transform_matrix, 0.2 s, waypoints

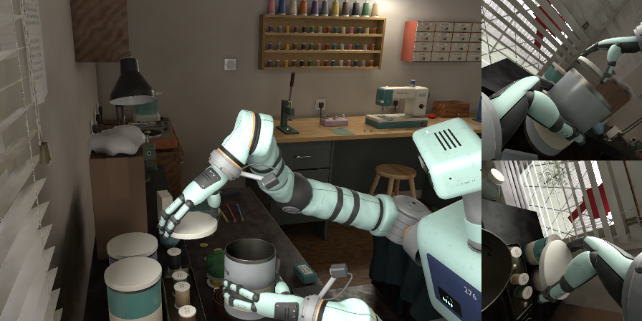R 692 -96 192, 16 -26 -95, 91 41 4, 81, tips 13 -11 103, 18 94 101, 3 94 104. L 594 -44 99, 22 -98 0, -98 -22 -1, 81, tips 12 12 103, 18 -89 104, 4 -87 105. Camera 789 618 539, -24 -92 -29, -97 25 2
right matrix: -0.385 0.909 0.160 0.692 0.873 0.415 -0.257 -0.096 -0.299 0.041 -0.953 0.192; gripper: 0.081; thumb: 0.013 -0.011 0.103; index: 0.018 0.094 0.101; middle: 0.003 0.094 0.104
left matrix: -0.011 -0.975 0.221 0.594 -0.003 -0.221 -0.975 -0.044 1.000 -0.012 0.000 0.099; gripper: 0.081; thumb: 0.012 0.012 0.103; index: 0.018 -0.089 0.104; middle: 0.004 -0.087 0.105

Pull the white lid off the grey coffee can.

right matrix: -0.338 0.925 0.174 0.738 0.889 0.375 -0.262 -0.119 -0.308 0.066 -0.949 0.184; gripper: 0.077; thumb: 0.010 0.002 0.105; index: 0.017 0.078 0.106; middle: 0.005 0.082 0.105
left matrix: -0.012 -0.975 0.221 0.593 -0.003 -0.221 -0.975 -0.044 1.000 -0.012 0.000 0.099; gripper: 0.071; thumb: 0.013 -0.021 0.105; index: 0.017 -0.065 0.108; middle: 0.004 -0.070 0.105
